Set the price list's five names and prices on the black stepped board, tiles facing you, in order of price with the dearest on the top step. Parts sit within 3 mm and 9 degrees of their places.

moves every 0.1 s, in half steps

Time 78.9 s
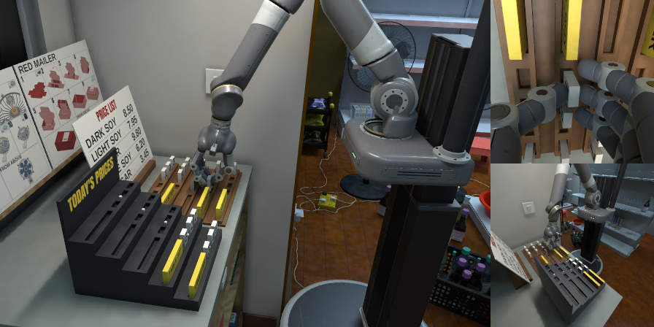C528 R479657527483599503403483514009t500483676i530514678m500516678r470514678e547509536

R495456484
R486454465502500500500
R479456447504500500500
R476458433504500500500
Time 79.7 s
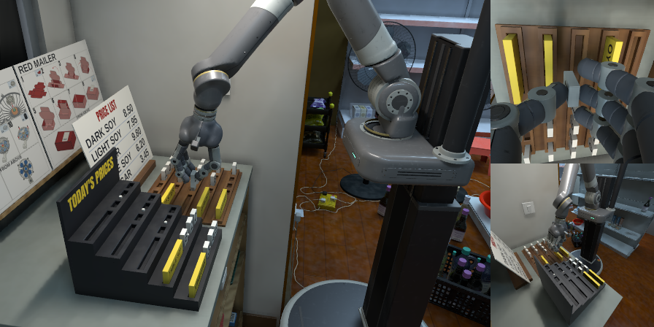C528 R469639498483598509403482514009t500483676i530514678m500516678r470514678e550506522

R469478406506500500500
R469482410506500502500
R470488416506500502500
R474492425506500500500
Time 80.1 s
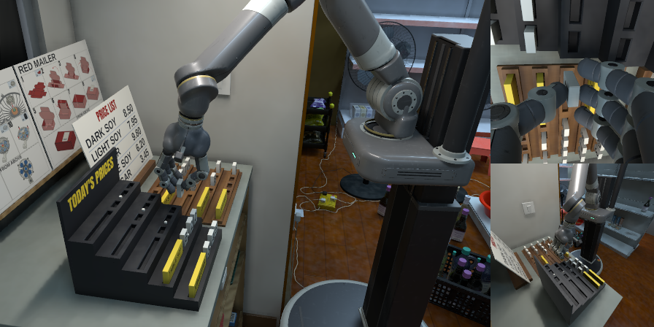C528 R462636479482597514403481513009t500483676i530514678m500516678r470514678e546510510

R477498437
R483506451502500502500
R491514476
R498520494
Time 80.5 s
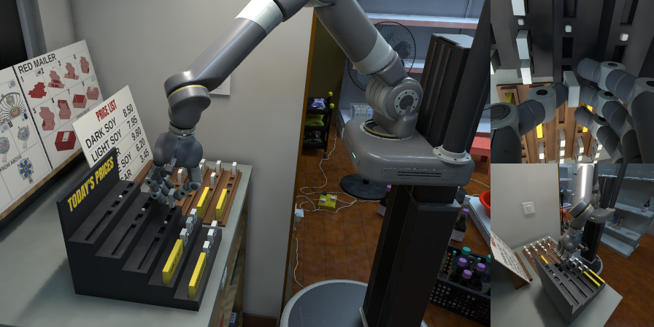C528 R459638470482597516403480513009t500483676i530514678m500516678r470514678e542515503

hold
R500504502
hold
hold
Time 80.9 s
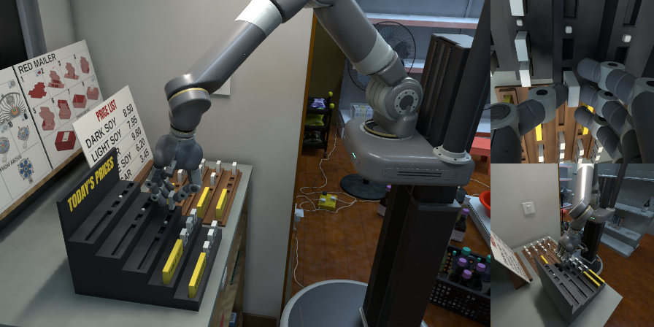C528 R459639471482597515403480513009t500483676i530514678m500516678r470514678e541516503

R500508500
R500514500498498500500
R500514498
R500508498498500500500
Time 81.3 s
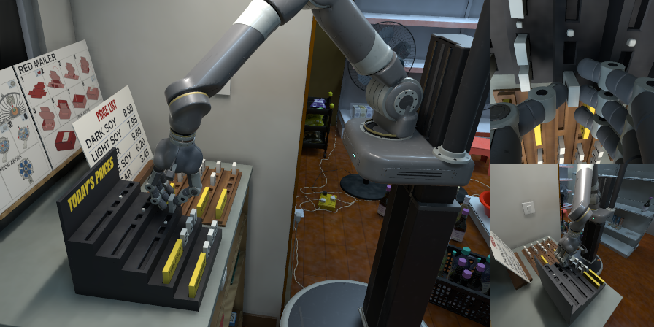C528 R459641470482597514403480512009t500483676i530514678m500516678r470514678e540517503

R502512506486500501500
R501516514476500503500
R499510514482500503500
R500504504
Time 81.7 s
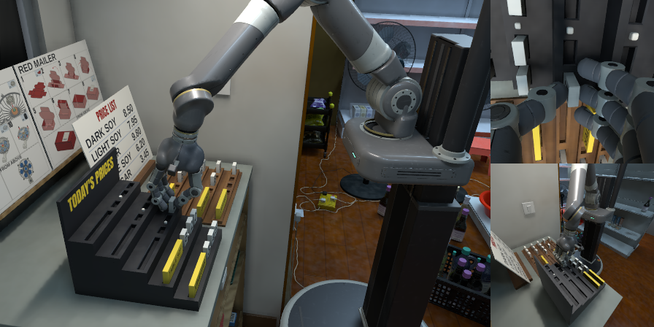C528 R459644472480598502403480515009t500483676i530514678m500516678r470514678e540516510

hold
hold
hold
hold
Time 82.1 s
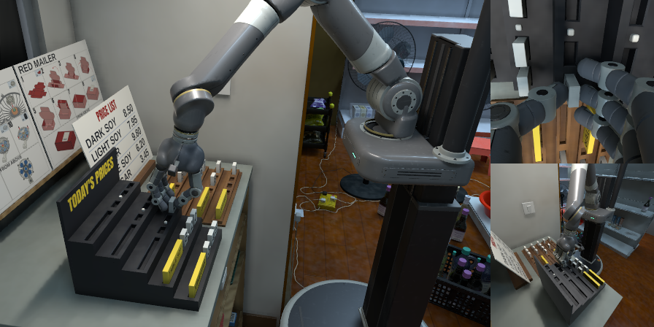C528 R459644472480598502403480515009t500484675i530514678m500516678r470514678e540516510

Re507496482
Re512494469
Re512496469
R500500500e509498472
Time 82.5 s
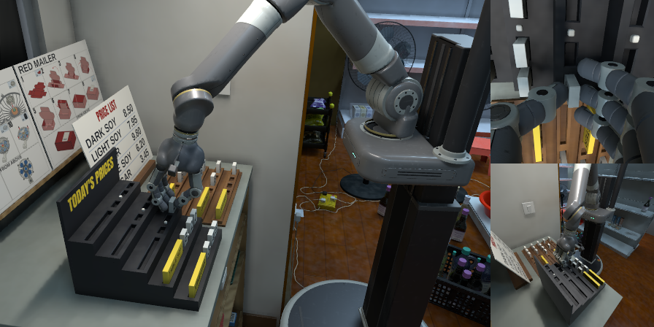C528 R459644472480598502403480515009t500484675i530514678m500516678r470514678e542515505

Re507498484
hold
hold
hold
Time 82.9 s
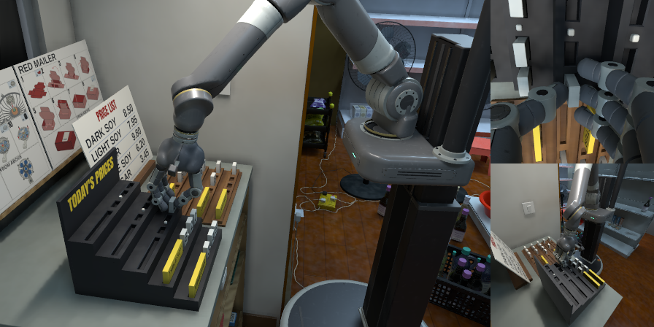C528 R459644472480598502403480515009t500484675i530514678m500516678r470514678e543514503

Rt500501500m500498500
Rt500501500m500499500
Rt500499500i500501500m500501500r500501500
Rt500497500i500503500m500503500r500503500
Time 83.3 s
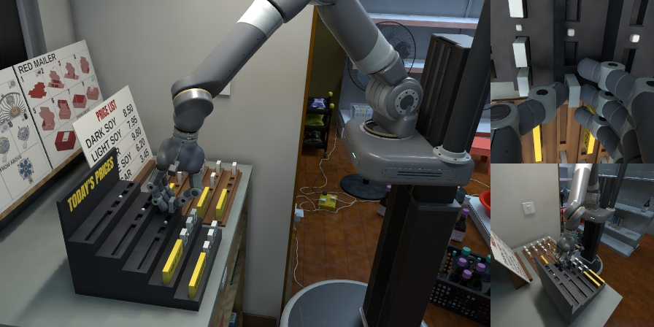C528 R459644472480598502403480515010t500483676i530514678m500517679r470514678e543514503

Rt500496500i500504500r500504500
hold
hold
Ri500501500r500501500
R500496500t500499500i500501500r500501500
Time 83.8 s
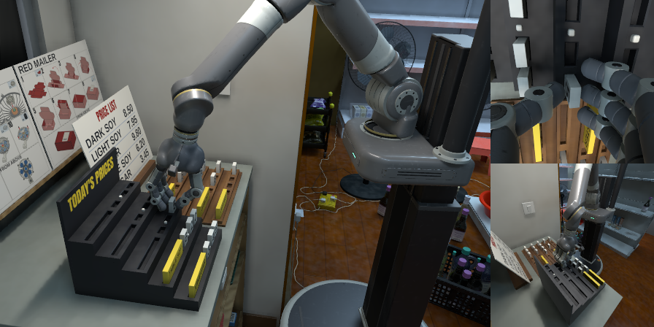C528 R459644472480598502403480515016t500480676i530518678m500519679r470518678e543514503

R500486500m500500499
R501478510
R506478532
R511482555
